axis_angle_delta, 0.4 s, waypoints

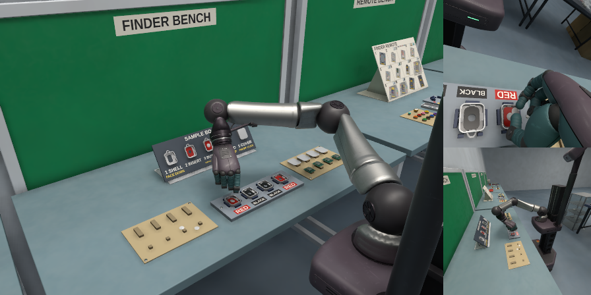R 440 153 51, -6 -6 -100, -88 47 2, 1, tips 18 35 106, 18 58 107, 6 44 67, -10 42 60, -22 40 55. Base. Camera -222 682 625, 72 -53 -46, -60 -80 -1

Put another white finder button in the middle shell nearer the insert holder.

position: -0.3 -5.5 -1.8; rotation: -0.29 0.17 -0.94 8.8; gripper: 0.0; thumb: 0.0 0.2 -0.1; index: 0.0 -0.3 -0.1; middle: 0.0 0.0 0.0; ring: 0.0 0.0 -0.1; little: 0.0 0.0 0.0
base: 0.0 0.0 0.0
